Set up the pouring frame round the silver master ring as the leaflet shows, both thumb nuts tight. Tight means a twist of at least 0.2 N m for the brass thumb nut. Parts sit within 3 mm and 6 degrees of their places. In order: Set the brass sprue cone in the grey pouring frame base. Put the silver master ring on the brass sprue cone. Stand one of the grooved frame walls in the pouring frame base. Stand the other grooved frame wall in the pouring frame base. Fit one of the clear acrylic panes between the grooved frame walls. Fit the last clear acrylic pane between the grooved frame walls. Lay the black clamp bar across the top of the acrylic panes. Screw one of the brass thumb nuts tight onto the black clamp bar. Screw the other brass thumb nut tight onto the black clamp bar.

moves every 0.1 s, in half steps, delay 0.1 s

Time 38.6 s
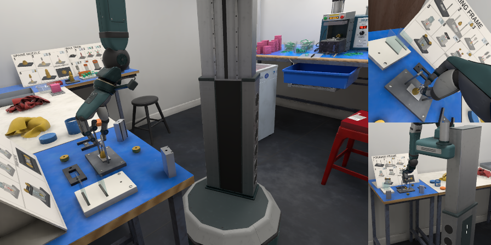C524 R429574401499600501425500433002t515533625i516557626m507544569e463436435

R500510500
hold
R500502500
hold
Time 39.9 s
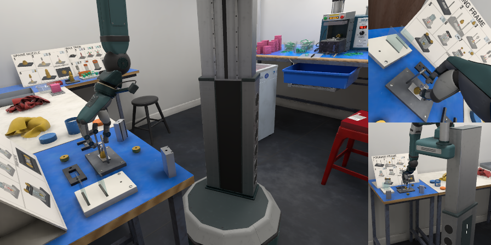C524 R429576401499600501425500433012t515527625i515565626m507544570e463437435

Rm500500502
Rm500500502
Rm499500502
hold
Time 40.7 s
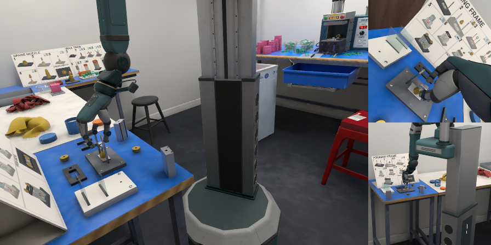C524 R429574401499600501425500433024t515520625i515574626m506544574e463435435

R502448518499492515500
R504450538500484527500
R509460559497480544500
R512472575501476553500
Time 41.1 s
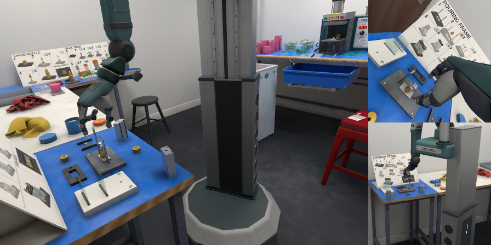C524 R429564407481598498433486427037t515511625i515583626m506544574e462428437

R516484582510474555500
R518496584522476546500
R519506588537476529500
R519516586546478514500
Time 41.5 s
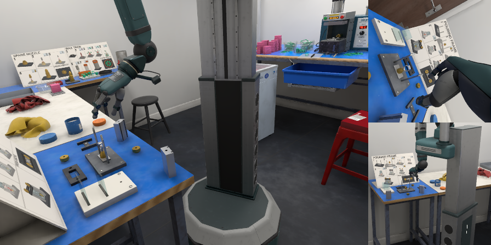C524 R431561422453588503452477416037t515511625i515583626m506544574e459432440

R517530576542480507500
R514538556531486501500
R509540531518492500500
R503530512508496500500
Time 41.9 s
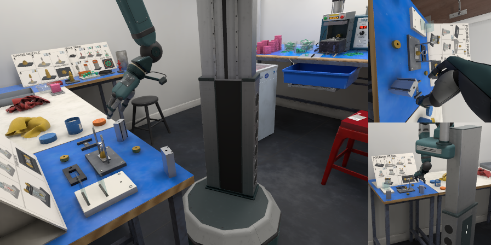C524 R435567436447583519464499407037t515511625i515583626m506544574e456434445

R499516504
hold
R500500500
hold
R500504498t500502500i500499500
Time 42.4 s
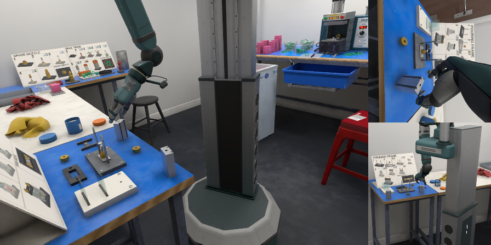C524 R435570437447582521465501406037t515511625i515583626m506544574e455438445

R502516498498500500500t500508499i500493499m500500499
R502524498t500503500i500498500m499500500
R502528500t500499500m500500501
R500522500i500502500m500500501
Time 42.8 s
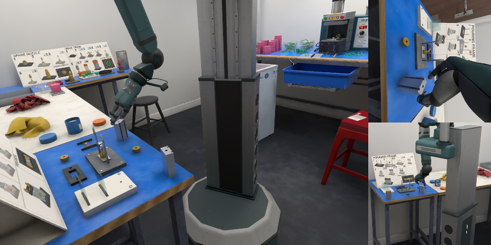C524 R435574437447582520465500406031t515516624i515579626m506544574e456442445

hold
hold
hold
Rt500506500i500495500
hold
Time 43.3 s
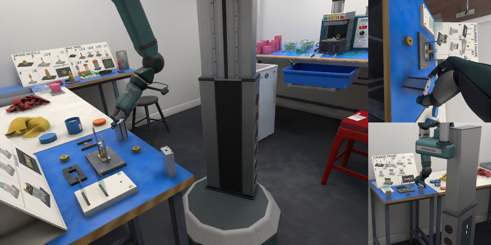C524 R435576437447582520465500406034t515513625i515580625m506544574e456443446

Ri500495500
Rt500505500i500495500
Rt500499500i500495500
Ri500495500
